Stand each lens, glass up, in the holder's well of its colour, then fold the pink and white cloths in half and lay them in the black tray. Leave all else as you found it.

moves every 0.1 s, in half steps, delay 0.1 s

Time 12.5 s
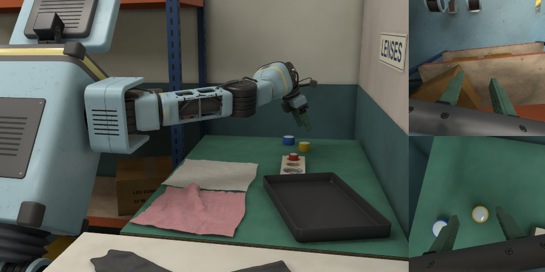C514 R590588623540591509522500402064e526548554 L378578624500600500415500552044e303525638

R498552500
R500544500
R500536500500500500466
R500522500
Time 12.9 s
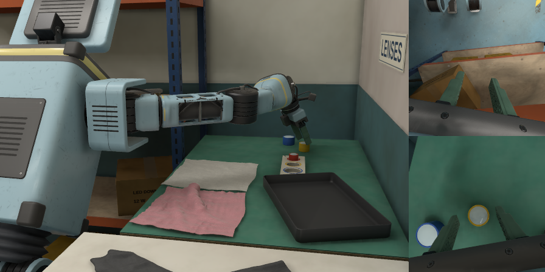C514 R590599623540591509522500402064e526553553 L378578624500600500415500552044e303525638

hold
hold
R498500502
hold
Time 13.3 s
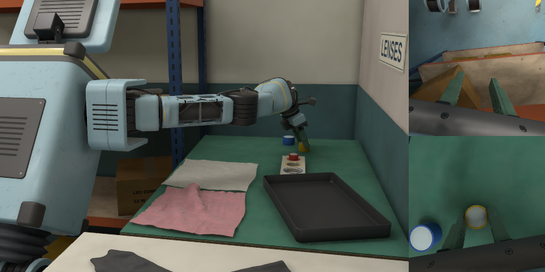C514 R590603623540591509522500402037e526554553 L378578624500600500415500552044e303525638

R500500500
R500500500500500500490
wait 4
R500468498
R497438490500498500500
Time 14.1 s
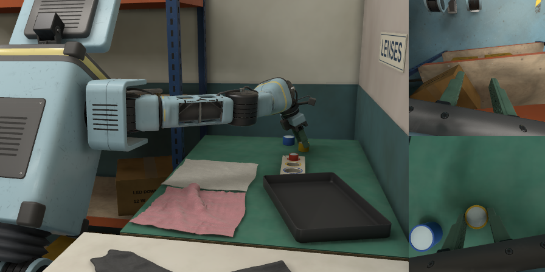C514 R590602623540591509522500402037e526554553 L378578624500600500415500552044e303525638

R483438461500494500500
R471456428500490500500e525484400
R466474406500486502500e520492376
R461486398500484502500e509500369
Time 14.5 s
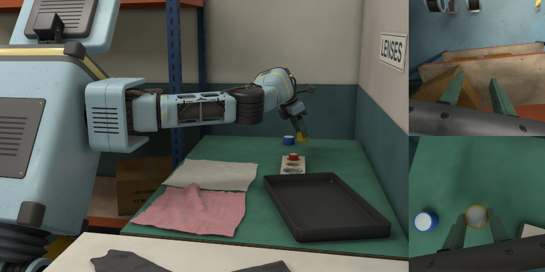C514 R586590613540591512528500404037e529550541 L378578624500600499415500552044e303525638

R459492398498482502500e498502374
R455492399498480502500
R455494397500478502500
R457498397500476502500
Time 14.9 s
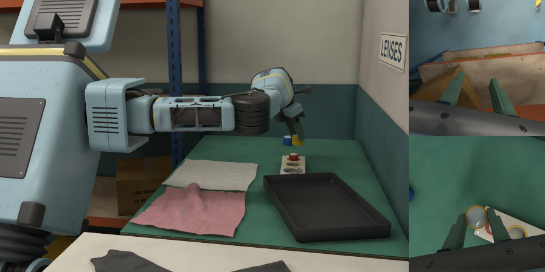C514 R578588594539591516539500408037e529550514 L378578624500600499415500552044e303525638

R458504405500470502500e463506388
R458510413498466502500e457512401
R468512436500470500500
R479512461500478500500
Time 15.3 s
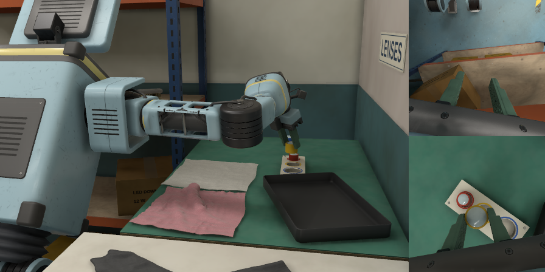C514 R568589573534591524558500419037e521551489 L378578624500600499415500552044e303525638

R491508483500488502500
hold
hold
hold
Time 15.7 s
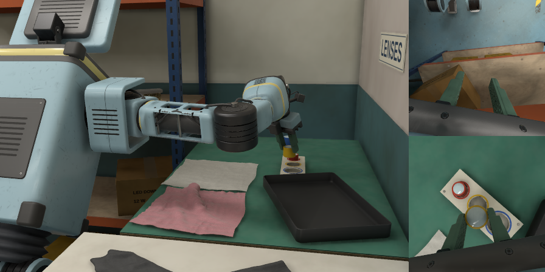C514 R566590568531591528566500425037e517551483 L378578624500600500414500552044e303525638

R515506511
R528512522
R519524519
R507530508
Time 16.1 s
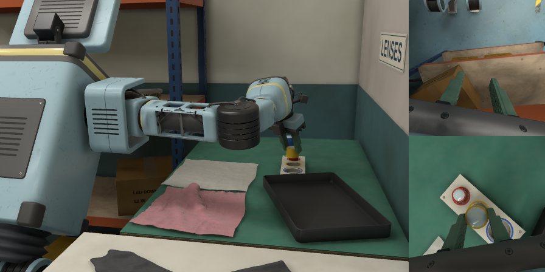C514 R569592571530591528566501425037e519551486 L378578624500600500415500552044e303525638

R500520498
hold
hold
hold
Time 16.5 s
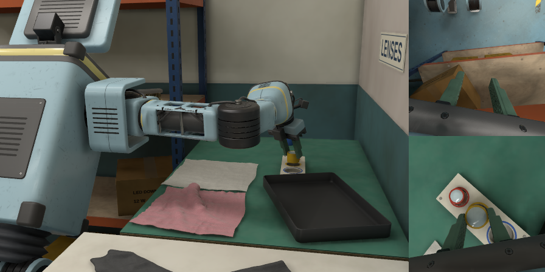C514 R569596571531591528566500425037e519551486 L378578624500600500415500552044e303525638

R500502500
R500506500
R500510500
R500512500
R500512500
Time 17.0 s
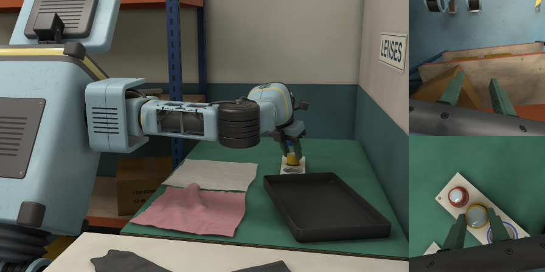C514 R569597571531591528566500425037e519551486 L378578624500600500415500552044e303525638

R500510500
R500510500
R500512500
R500512500
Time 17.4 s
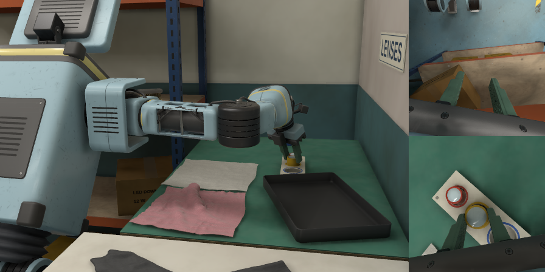C514 R569600571531591528566500425037e519551486 L378578624500600500415500552044e303525638

R500510500
R500508500
hold
R500506500498500500500
hold
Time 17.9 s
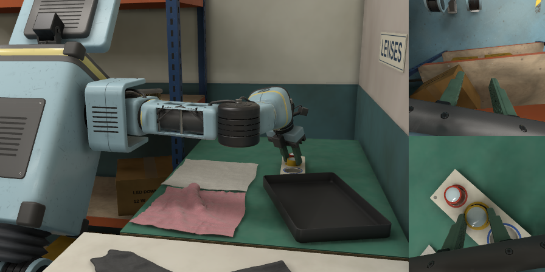C514 R569601571531591528566500425037e519551486 L378578623500600500415500552044e303525638

hold
R500500500500500500500
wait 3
R500500500500500500511
hold
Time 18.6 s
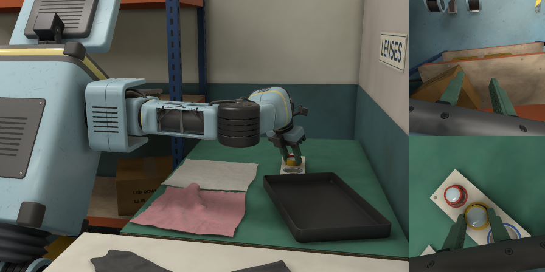C514 R569601571531591528566500425037e519551486 L378578624500600500415500552044e303525638

hold
hold
R500492500
R500468502
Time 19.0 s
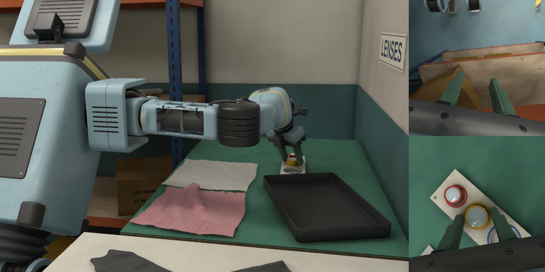C514 R569601571531591528566500425048e519551486 L378578624500600500415500552044e303525638

R503448516500500500524
R507450550
R511460581502500498500
R515472599502500496500
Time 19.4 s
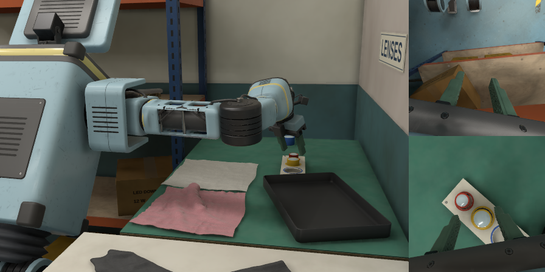C514 R570592576531591528566500425067e522550491 L378578623500600500415500552044e303525638

R515480605502500496500
R513486609504500496500
R513488607504500496500
R513490607504498496500
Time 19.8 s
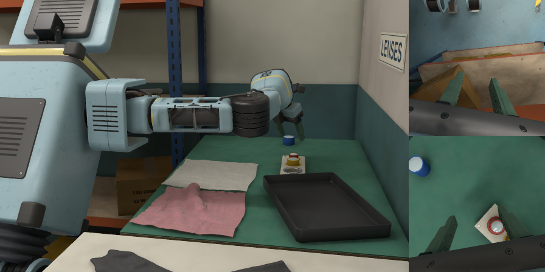C514 R573588596533590529566500425072e529550511 L378578624499600500415500552044e303525638

R515492609504498496500e507496602
R515496609504500496500e497494602
R515496609504500496500e489496607
R515502607504500496500e481498609
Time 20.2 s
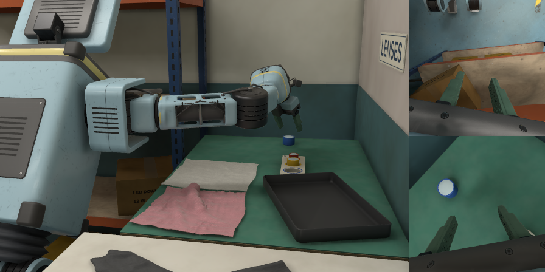C514 R577585622535588532567500426072e530550534 L378578624499600500415500552044e303525638

R515502601504500496500e475492608
R513502579504500496500e474494586
R510498553
R506500524
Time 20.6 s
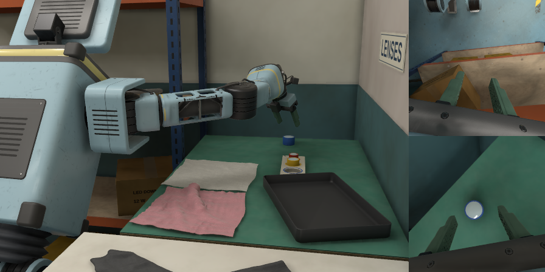C514 R579586644537587533567500426072e525549556 L378579624499600499415500552044e303525638

R502502506500500498500
hold
hold
R500524502
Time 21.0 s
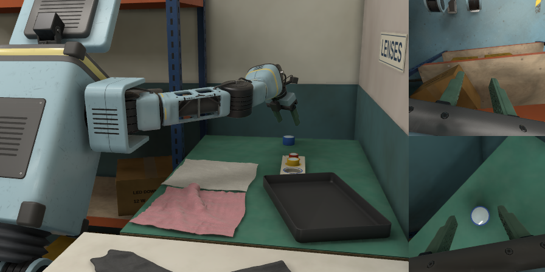C514 R580586647537586534567500426072e524548560 L378578624500600500415500552044e303525638

R500548502
R500558502
R500552502
R500544500
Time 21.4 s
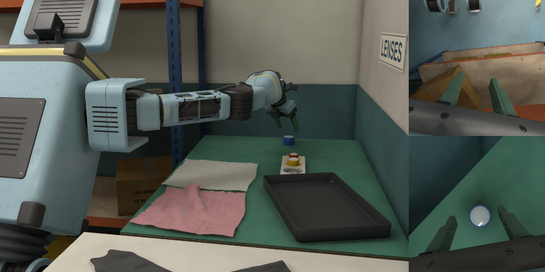C514 R580594647538586534567500426072e524552560 L378578624500600500415500552044e303525638

R500536500500500500466
R500522500
hold
hold
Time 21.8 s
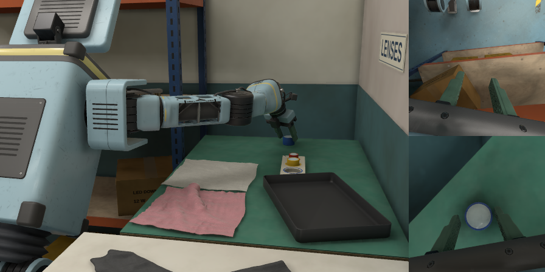C514 R580602647538586534567500426052e524555560 L378578624500600500415500552044e303525638

R500500500
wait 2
R500474500500500500490
R500450500
R500444500
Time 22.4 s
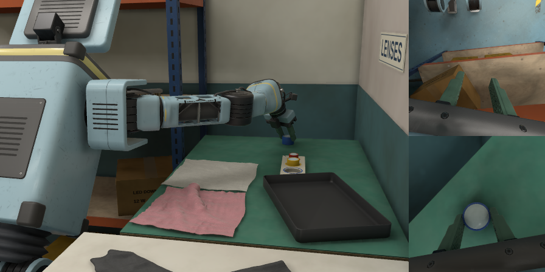C514 R580602647538586533567500426045e524555560 L378578624500600500415500552044e303525638

R500456500
R500476500
R500492500
hold
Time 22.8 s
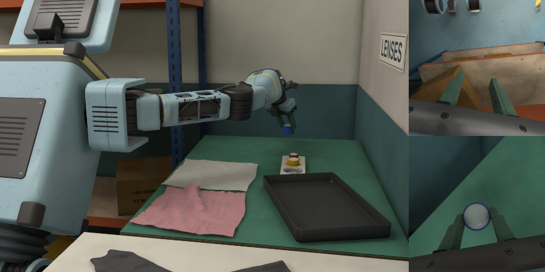C514 R580591647538586534567500426044e524551561 L378578624500600500415500552044e303525638

hold
B498501496
B493502485
B486505470
B479507455
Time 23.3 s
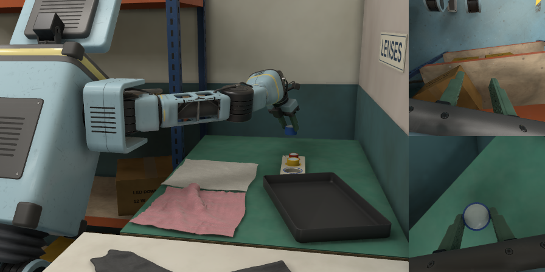C514 R583591640539586532564499424044e523551557 L380579622499600499416500554044e304525638

B474509444
B470511436
B468512431
B469512432
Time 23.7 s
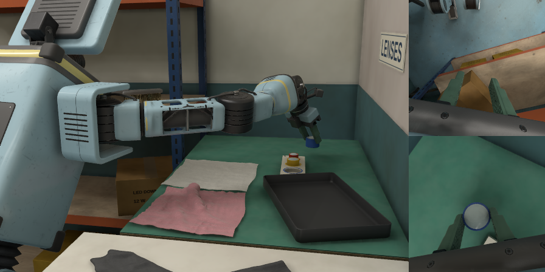C514 R592591592544586525550500413044e520551524 L389578611499600500427500568044e317525640

B471511436
B474510445
B479508455
B486505469
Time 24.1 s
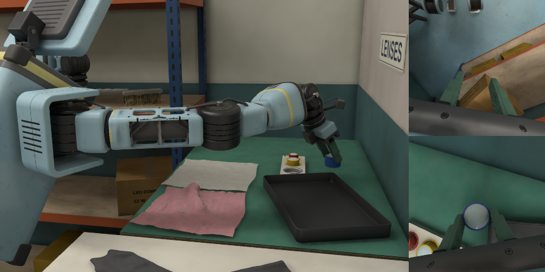C514 R592591541548586517533500406044e508551486 L396578597499600500441500581044e331525640

B494502485
hold
hold
hold
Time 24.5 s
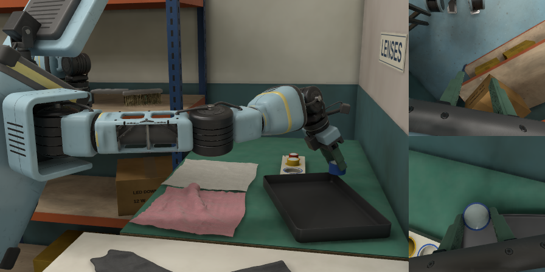C514 R591591531548586515529500404044e503551475 L398578594499600500444500583044e336525639

hold
hold
hold
hold
R479494515500494500500
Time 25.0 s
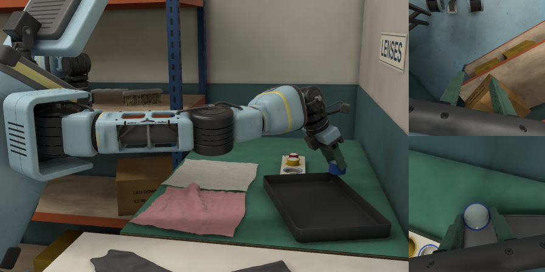C514 R591591531548586515529500404044e504551476 L398578594499600500444500583044e336525639

R458490533500488500500
R441486544500482500500
R429486553500478500500
R423490555500474500500
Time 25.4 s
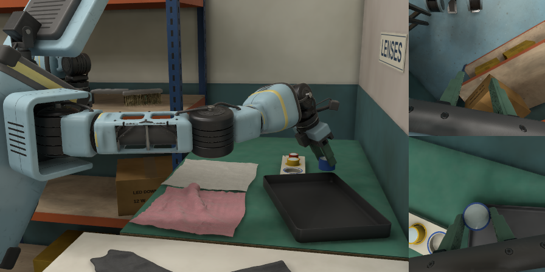C514 R585590535548586517535500406044e503551472 L398578594499600500444500583044e336525639

R421496553500470502500
R429502547500468502500e499496486
R440508538502470500500
R456510525502476500500
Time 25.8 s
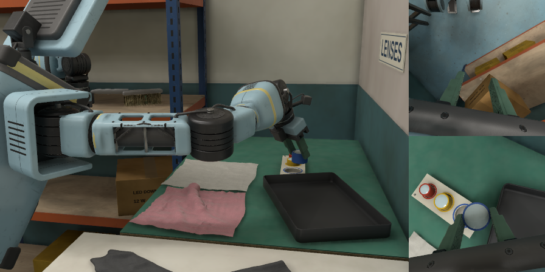C514 R567588548542586528556499417044e503551468 L398578594499600500444500583044e336525639

R471512514500484502500
hold
R496502502500498500500
hold
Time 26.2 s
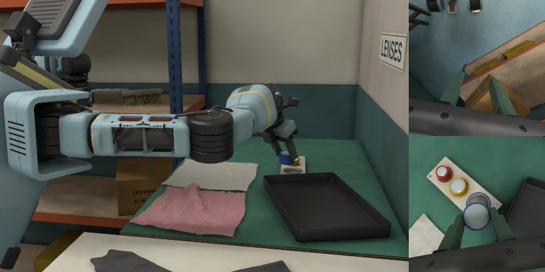C514 R560590552538586533566500425044e503552466 L398578594499600500444500583044e336525639

hold
R521502515
R540508525
R530522522
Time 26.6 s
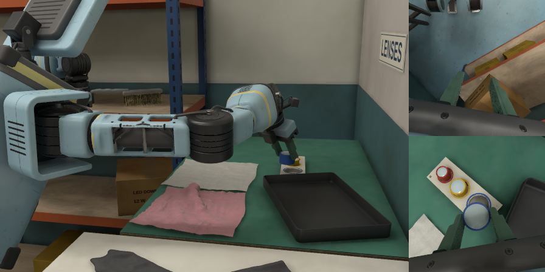C514 R561590552538586534566500425044e503552468 L398578594499600500444500583044e336525639

R513532507
R502522500
R500506500
hold
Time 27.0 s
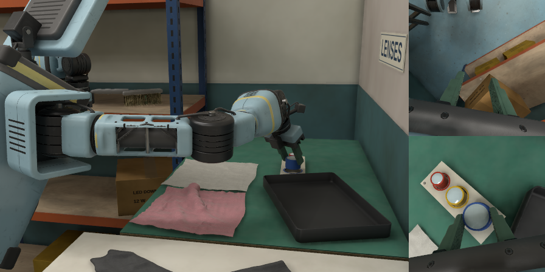C514 R566595556538586533566500425044e503554473 L398578594499600500444500583044e336525639

hold
R500504500
R500508498
R498510500
R498510500
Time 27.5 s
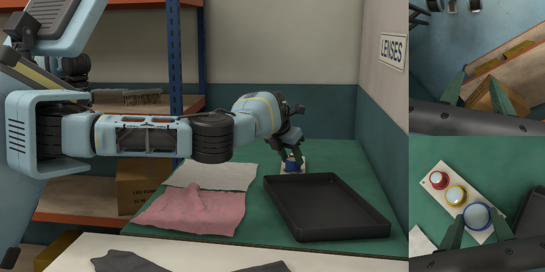C514 R566596556538586534566500425044e503555473 L398578594499600500444500583044e336525639

R500510500
R500510500
R500510500
R500512500
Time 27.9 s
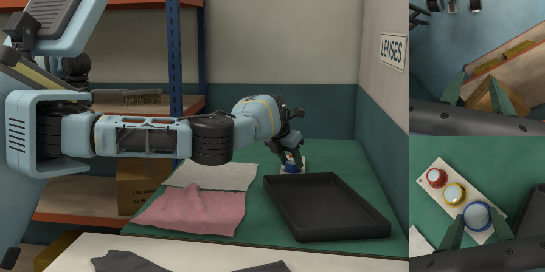C514 R566599556538586534566500425044e503556472 L398578594499600500444500583044e336525639

R500512500
R500512500
R500508500
hold
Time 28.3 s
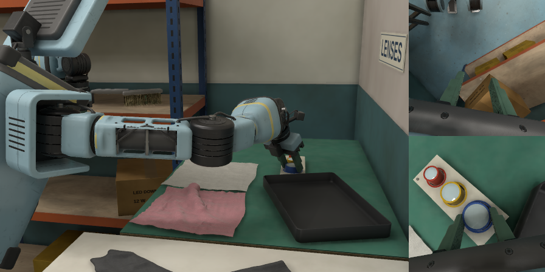C514 R566601556539586534566500425044e503556472 L398578594499600500444500583044e336525639

R500508498
hold
hold
R500500500500500500500
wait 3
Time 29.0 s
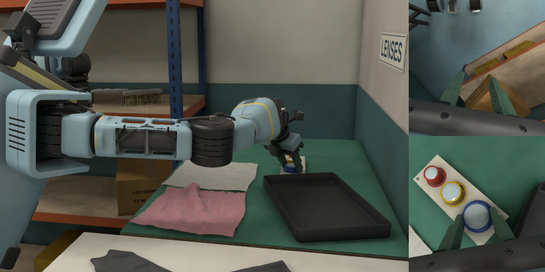C514 R566601556539586534566500425044e503557472 L398578594499600500444500583044e336525639

R500500500500500500511 L515476511500510500500
R500496500 L532452524500520500500
R500474500500500502500 L552444527500528498500
R494448504498502502489 L570448523502534498500
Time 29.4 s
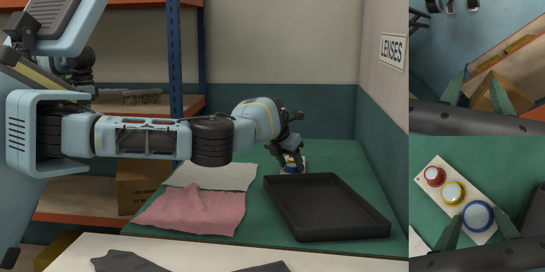C514 R566600556539586534566500425055e503556472 L403572598500600500453500588044e337524639

R469438518496508504500 L587462512502536498500
R444438536494514506500 L596482502500534498500e582492473
R429442545493518509500 L602500493500530498500e586498468
R421448547493520511500 L601514487502528498500e588508464
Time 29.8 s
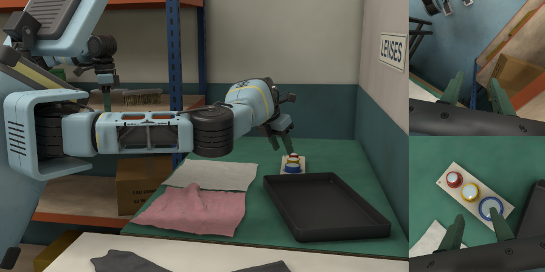C514 R558587561538588528561500420044e504552476 L422565600501600500477500597044e351522634

R417454550493522513500 L601526481502524498500e584516462
R415456550493524514500 L599532475500522498500e585520456
R413458552491526515500 L594534474500520498500e579520453
R413462550491528517500 L588538474500518498500
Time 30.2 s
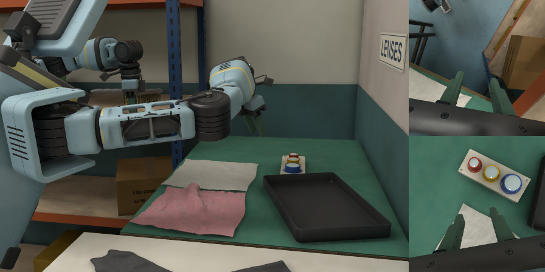C514 R539576572533593517546501411044e503546488 L444570595501600499496501600044e371525625

R415470548493530518500 L571532479502514496500
R419482541493532518500 L549524485502508498500
R426492537493532518500e478484560 L528512492500504498500e519508483
R436502530495532520500 L510504497500502498500
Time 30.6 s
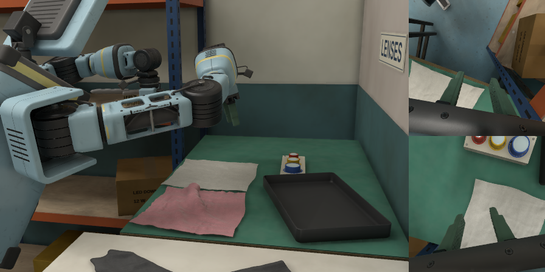C514 R521571582522597506524500403044e499541504 L457576591501600500505500600044e383529616

R445514524497532520500
R455524519499530518500
R469526512499524516500
R480518507501518512500
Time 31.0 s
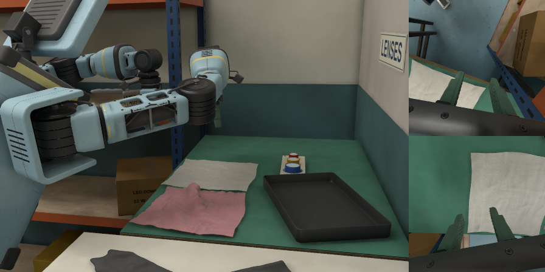C514 R510574587509600500501500400044e495541513 L458576591502600500506500600044e384529615

R490510505500510506500
hold
hold
hold
R500500498 B501499495
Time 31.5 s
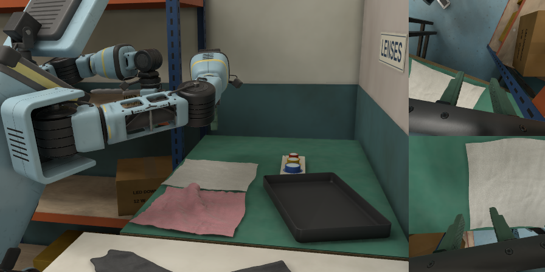C514 R508576588505600500494500400044e495543515 L458576591502600500505500600044e384529615

B505498481
B509496463
B513494449
B514493445
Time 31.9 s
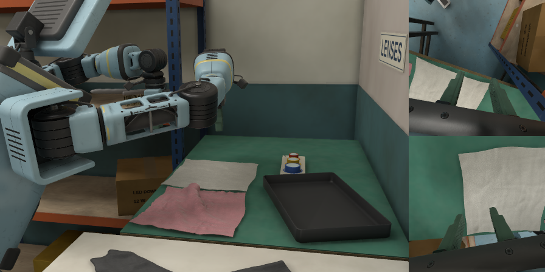C514 R514576580505600499489500401044e497543508 L464576586502600500511500599044e392529615

B513494450
B509496462
B505498480
hold
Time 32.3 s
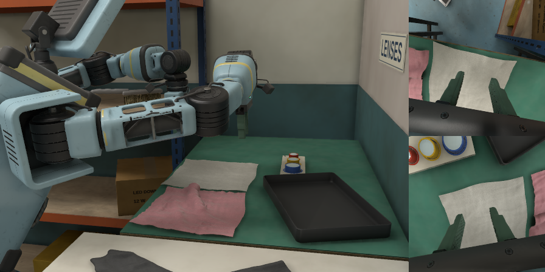C514 R529576560505600499475500403044e502543489 L480576573502600499525500597044e414529610

hold
hold
hold
R502500500
